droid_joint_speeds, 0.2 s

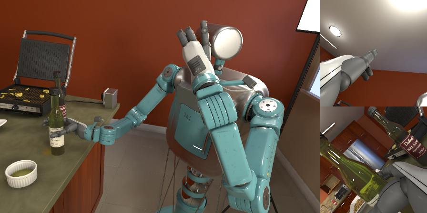R joints 30 22 -33 94 122 70 -9, 629 -306 122, 100 0 7, 0 -100 0, 93, tips 11 -7 124, 21 101 125, 4 101 125. L joints 61 22 -14 109 144 -54 21, 326 94 511, -78 -62 9, -50 53 -69, 0, tips 64 -96 80, 23 -80 105, 5 -84 111. Torso joints 327. Camera 807 480 580, -63 -67 -39, -76 64 14

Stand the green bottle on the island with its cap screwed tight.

[-0.42, 0.15, 0.05, 0.61, -0.06, 0.19, -0.12, 0.03, 0.000, 0.000, 0.000, 0.000, 0.000, 0.000, 0.000, 0.000, 0.000, 0.00, 0.00, 0.00, 0.00, 0.00, 0.00, 0.00, 1.00, 0.000, 0.000, 0.000, 0.000, 0.000, 0.000, 0.000, 0.000, 0.000, 0.000]
